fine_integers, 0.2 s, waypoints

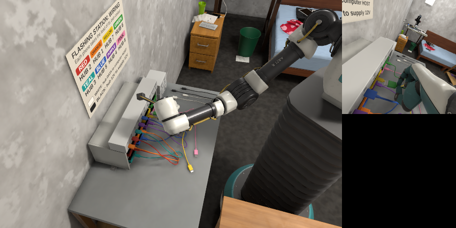R 462 -481 945, 13 -24 -96, -86 -51 1, 0, tips 16 37 107, 20 51 108, 7 43 68, -10 42 61, -21 40 54. Base. Camera 863 90 1768, -40 -51 -76, -78 62 0
46195,-48132,94476,25844,-14763,3444,0,1604,3716,10674,1968,5099,10820,674,4334,6805,-958,4164,6066,-2108,3995,5439,0,0,0

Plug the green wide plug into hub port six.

46701,-48928,94355,25549,-15275,3196,0,1782,4273,10409,2034,4572,10488,674,4349,6754,-966,4171,6025,-2079,3994,5435,-1,-10,5
